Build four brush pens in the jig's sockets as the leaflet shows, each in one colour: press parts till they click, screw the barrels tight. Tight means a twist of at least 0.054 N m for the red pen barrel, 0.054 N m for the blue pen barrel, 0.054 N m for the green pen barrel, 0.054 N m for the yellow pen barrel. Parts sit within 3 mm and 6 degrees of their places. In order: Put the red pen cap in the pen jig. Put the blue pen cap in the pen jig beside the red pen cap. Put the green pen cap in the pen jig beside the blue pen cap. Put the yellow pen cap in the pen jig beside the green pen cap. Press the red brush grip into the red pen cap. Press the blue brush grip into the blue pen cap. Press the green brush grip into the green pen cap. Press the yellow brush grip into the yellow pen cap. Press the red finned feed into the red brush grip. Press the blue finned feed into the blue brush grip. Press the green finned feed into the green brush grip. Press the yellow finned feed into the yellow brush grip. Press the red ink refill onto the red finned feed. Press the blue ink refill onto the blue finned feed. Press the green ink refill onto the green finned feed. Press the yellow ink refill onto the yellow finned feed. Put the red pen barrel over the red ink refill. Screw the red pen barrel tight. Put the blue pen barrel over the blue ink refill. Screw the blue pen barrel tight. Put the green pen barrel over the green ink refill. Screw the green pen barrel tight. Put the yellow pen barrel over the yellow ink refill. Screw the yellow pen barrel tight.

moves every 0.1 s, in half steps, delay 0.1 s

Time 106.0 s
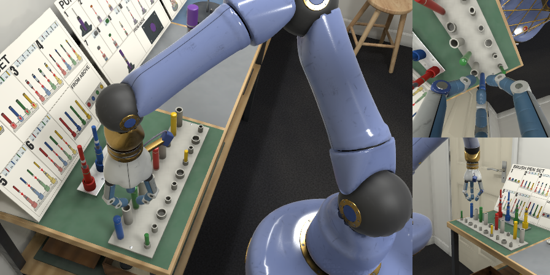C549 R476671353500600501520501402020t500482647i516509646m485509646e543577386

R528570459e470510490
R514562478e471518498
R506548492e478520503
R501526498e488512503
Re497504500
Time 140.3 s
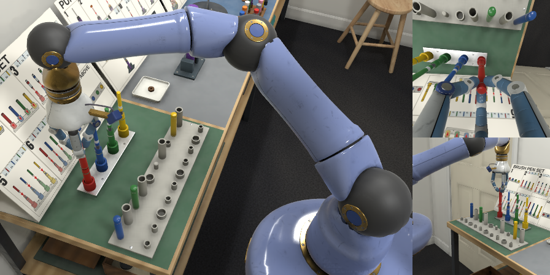C549 R445661379500600501431501427011t500488646i512506646m488507646e526599390

R500500500498620499500
R501500498500620500500
R501500498500620500500
R500500500499620502500
R500500500499620502500
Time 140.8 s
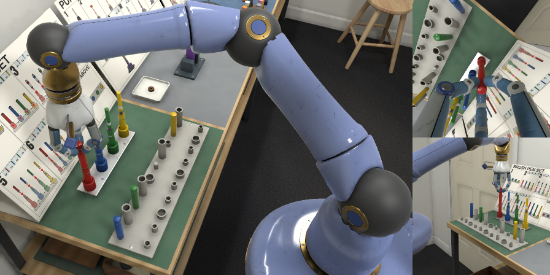C549 R445661379501600500407500537011t500488646i512506646m488507646e526594387

R500500500500620500500
R500502500500620500500
R500500500500620500500
R500500500499618502500e500490493
R500500500499616502500t500507497i491496496m508495496
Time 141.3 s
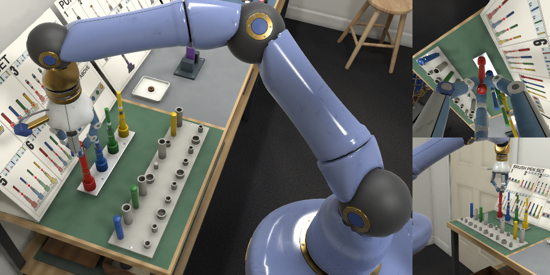C549 R445661379500600500478500598011t500488646i512506646m488507646e526589383

R500500500500606500500t500502499i497499499m503498499e500498500
R500500500500590500500t500499500i501500500m499500500
R500502500500554500500t500499500i501501500m499501500
Rt500498500m498501500
Rt500498500i501502500m497501500
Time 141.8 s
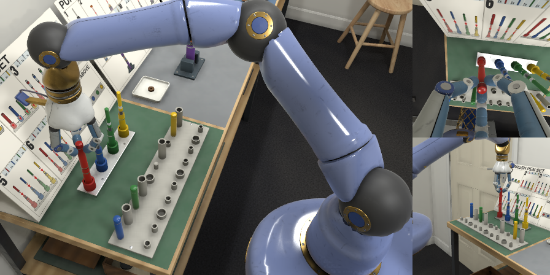C549 R445661379500600500566500575014t500486647i514507647m487508646e526588382

Rt500494500i503503500m496502500
Ri504503499
R500498500500478500500i502502500
R499498502500446500500
R500498503500414500500
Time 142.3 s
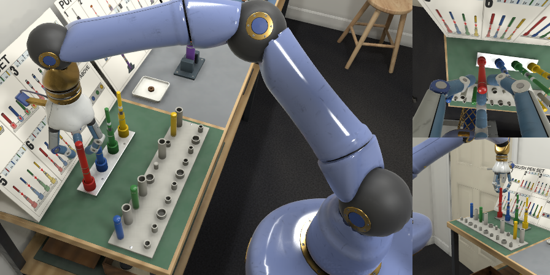C549 R445661379500600500563500578024t500480647i518510646m483510646e526588382

R500498500500394500500
R500500500500384500500
R500500500500380500500
R500500500500380500500
R500498500502380501500
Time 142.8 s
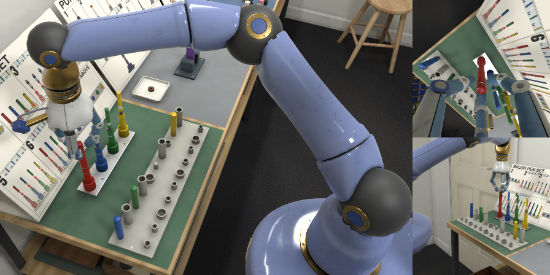C549 R445661379500600500475500597024t500480647i518510647m483510646e526593386

R500500500500380500500
R500498500501380498500
R500500500501380498500
R500500500500382500500
R500500500500380500500
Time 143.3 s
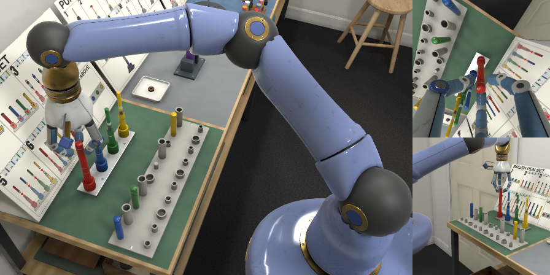C549 R445661379500600500403500524024t500480647i518510647m483510646e526598390

R500500500502380501500
R501500498503380500500
R500498500501380498500e497522508
R500500500501382498500
R500500500500382500500t500501500i499499500m499500501
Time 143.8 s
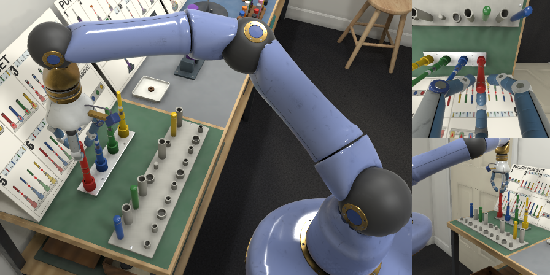C549 R445661379500600500434500425024t500480647i518510647m483510646e525603392

R501500498500388500500t500505500i495497500m503498501
R500498500502400501500t500505500e501494498
R500500500503432500500t500505500i495497500m505497500
R500500500500470500500t500505500i495497500m505497500
R500500500500492500500t500503500i495497500m505497500
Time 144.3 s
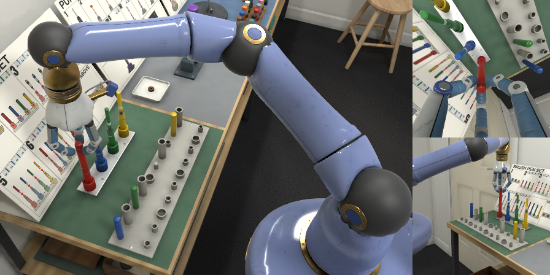C549 R445661379500600500517500401015t500485647i513508647m486509647e525604393

Rt500500499i499499499m505497499
Rt500504498i495497497m505497497
R500500500500524500500t500508496i491495494m509495494
R500500500500556500500m508496495
R500500500500588500500t500508497i490495495m508495495
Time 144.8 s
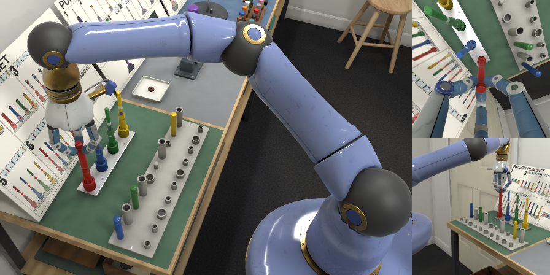C549 R445661379500600500515500401011t500486647i512506647m489507647e525604393

R500502500499608502500i490494495m509494495
R500502500499616502500t500509496i489494494m510493494
R500500500497620500500i488493494
R498500499498620499500
R500502500498620499500m511493494
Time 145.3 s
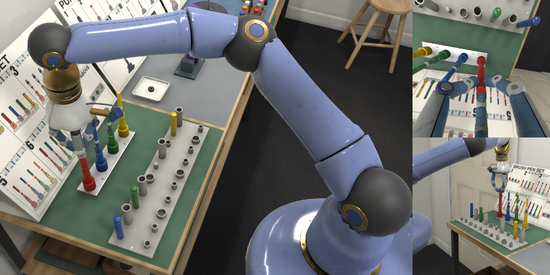C549 R445661379500600500430500429010t500487647i511506647m489507647e526600391

R500502500500620500500
R500502500499620502500
R500502500499620502500
R500500500500620500500
R500502500500620500500
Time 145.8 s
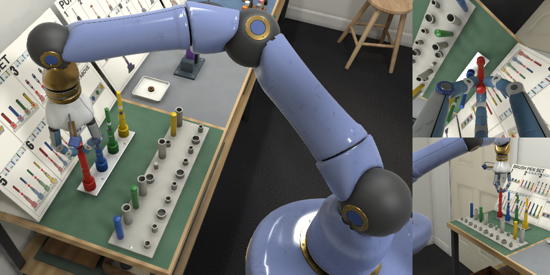C549 R445661379500600500402500519010t500487647i511506647m489507647e526595388

R500502500500620500500
R502502501499620502500
R500502500499620502500
R502502501500614500500
R500502500500604500500e499494494
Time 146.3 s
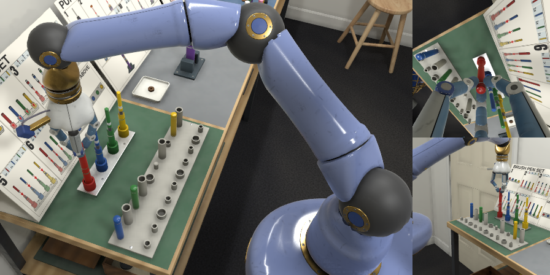C549 R445661379500600500481500598010t500487647i511506647m489507647e526590384

R500502500500590500500m509491494
R502502501500578500500t500509496i486496493
R501502498500562500500e501496498
R501502498500550500500i485499493m507488494e501508508
R500502500500534500500
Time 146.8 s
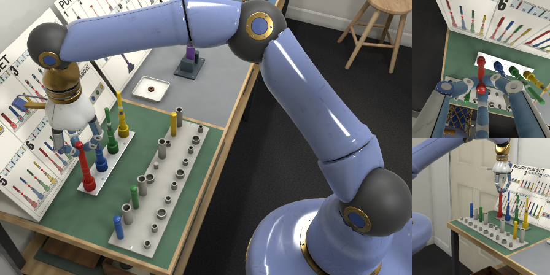C549 R445661379500600500555500584010t500487647i513503647m491509646e526588382

Ri484500493m505487495
R500500500
R500500500500500500500
hold
Rt501509496i485499494m506489495
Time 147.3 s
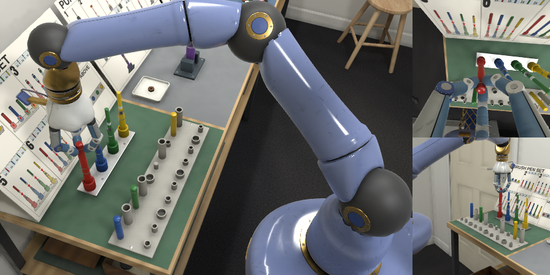C549 R445661379500600500567500574010t500487647i513504647m490509646e526589383

R500500500500496500500t500504498i493500497m503494498
R500500500500490500500t500499500i500499500m501500500
R500500500500484500500i501501500m499500500
R500502500500480500500t500499500i501501500m498500500
R500500500500468500500t500498500i501502500m497500500
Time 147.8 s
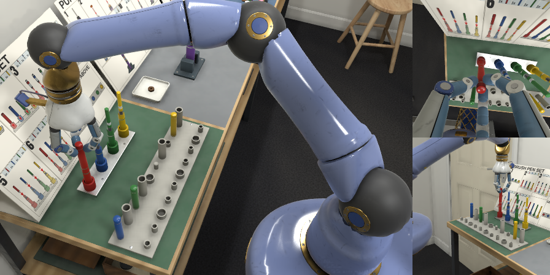C549 R445661379500600500562500578013t500485647i515504647m490510647e526589383

R500496500500450500500t500497500i502502500m497501500
R500486500500424500500t500494500i505505500m494502500
R500476500500400500500i504505500
R502462497500386500500i502504500m496500500
R506454489500382500500
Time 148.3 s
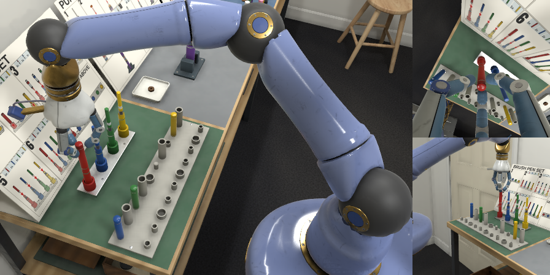C549 R445659379500600500511500599024t500479647i518508647m484511647e526591385

R516466475501382498500
R528490459501382498500m499500500
R538512446500380500500
R540524447500380500500e518514529
R538530449501380498500e512522527
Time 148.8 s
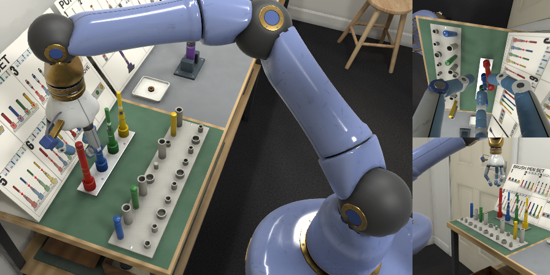C549 R449653373500600500425500566027t500478647i519510647m482511647e530590388

R536534449500382497500e506528525
R536538449500382497500e503530522
R534540451498382499500e502532521
R533542452498382499500e498536519
R533544452501380498500e494540518
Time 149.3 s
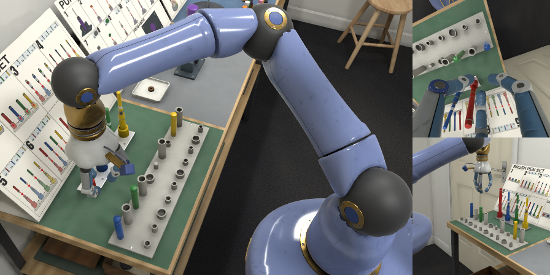C549 R459661359500600501406500465027t500478647i519510647m481511647e533597395

R530546460501380498500e494526511
R525546466498382499500e495520506
R516546479498394499500e497508500
R507544490500412500500e496506499
R502536497500442500500e496504499
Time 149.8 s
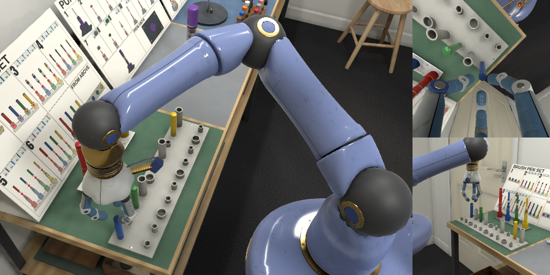C549 R467675349500600500494500400027t500478647i519510647m481511647e531603397

R502528501500474500500e497502498
R502516501e500496497
R500506500
R500500500500500500500
hold
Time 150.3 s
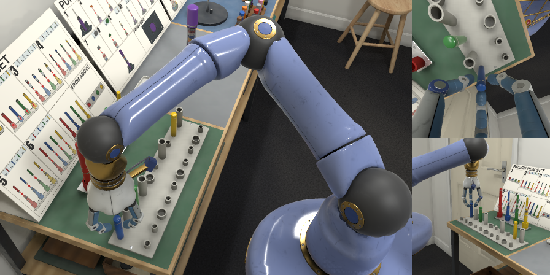C549 R467681348500600500520500402027t500478647i519510647m481511647e531603397

Rt500502500i498500500m501499500
R500502500t500506500i495497500m505497500
R502504501i495497500
Rt500506500i495497500m505497500
Rt500506499i494497499m505497499
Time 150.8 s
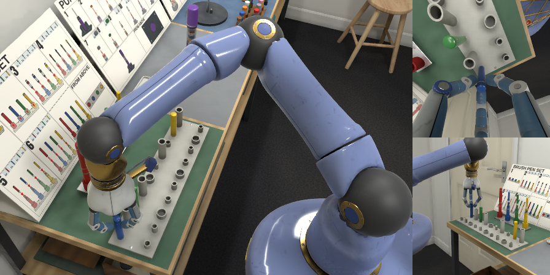C549 R467681348500600500521500402017t500484647i515508647m485508647e531604397

Rt500506500i494497500m505497500
Rt500502499i497498499m503499499
R500488500t500505497i493496496m507496496
R500470500t500508495i489493493m511494493
R497446508t500509495i488493492m512493493
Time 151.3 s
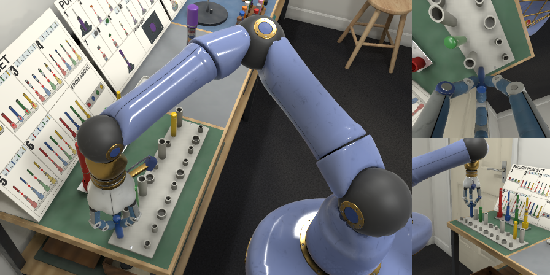C549 R467680348500600500521500402012t500487647i512507647m488507647e531603397

R492424517
R485418536
R478422556
R473428570
R468432576
